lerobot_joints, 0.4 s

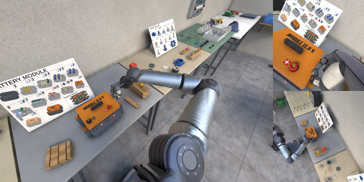R joints 115 93 63 120 -93 -52 41, 442 -260 165, -7 39 -92, 99 -7 -10, 0, tips 15 29 90, 15 45 93, 5 37 57, -8 35 50. Torso joints 824. Base. Head -48 49. Camera 102 -61 644, 44 -49 -75, -75 -66 0
{"j1.pos": 115.0, "j2.pos": 93.1, "j3.pos": 63.1, "j4.pos": 120.3, "j5.pos": -93.3, "j6.pos": -51.9, "j7.pos": 40.6, "grip.pos": 0, "thumb_x.pos": 15.3, "thumb_y.pos": 29.1, "thumb_z.pos": 90.4, "index_x.pos": 15.5, "index_y.pos": 45.1, "index_z.pos": 92.9, "middle_x.pos": 5.2, "middle_y.pos": 36.5, "middle_z.pos": 56.6, "ring_x.pos": -8.1, "ring_y.pos": 34.8, "ring_z.pos": 50.1, "t1.pos": 823.9, "forward.pos": 0.0, "left.pos": 0.0, "turn_left.pos": 0.0, "pan.pos": -48.4, "tilt.pos": 48.5}

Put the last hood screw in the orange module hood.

{"j1.pos": 114.2, "j2.pos": 81.4, "j3.pos": 61.5, "j4.pos": 125.5, "j5.pos": -115.0, "j6.pos": -72.5, "j7.pos": 51.1, "grip.pos": 0, "thumb_x.pos": 15.8, "thumb_y.pos": 33.2, "thumb_z.pos": 88.3, "index_x.pos": 16.5, "index_y.pos": 40.5, "index_z.pos": 90.2, "middle_x.pos": 5.2, "middle_y.pos": 37.6, "middle_z.pos": 55.0, "ring_x.pos": -8.1, "ring_y.pos": 35.8, "ring_z.pos": 49.1, "t1.pos": 823.8, "forward.pos": 0.1, "left.pos": 0.1, "turn_left.pos": 0.0, "pan.pos": -48.2, "tilt.pos": 48.4}
